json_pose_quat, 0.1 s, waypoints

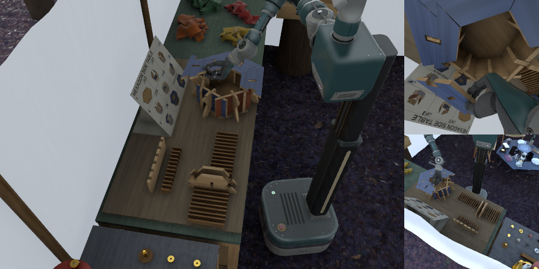R 483 -352 1028, 99 -10 -7, -5 17 -98, 7, tips 15 35 124, 24 56 126, 6 57 125, -10 43 56, -22 42 51. Base. Camera 570 966 2191, -2 -63 -78, -100 9 -4
{"arm": {"position": [0.483, -0.352, 1.028], "rotation": [0.498, -0.443, 0.581, -0.468], "gripper": 0.007, "thumb": [0.015, 0.035, 0.124], "index": [0.024, 0.056, 0.126], "middle": [0.006, 0.057, 0.125], "ring": [-0.010, 0.043, 0.056], "little": [-0.022, 0.042, 0.051]}, "base": [0.000, 0.000, 0.000]}

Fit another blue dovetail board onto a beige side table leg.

{"arm": {"position": [0.484, -0.362, 1.004], "rotation": [0.501, -0.446, 0.579, -0.464], "gripper": 0.000, "thumb": [0.017, 0.053, 0.118], "index": [0.022, 0.046, 0.122], "middle": [0.005, 0.050, 0.122], "ring": [-0.010, 0.042, 0.056], "little": [-0.021, 0.042, 0.051]}, "base": [0.000, 0.000, 0.001]}
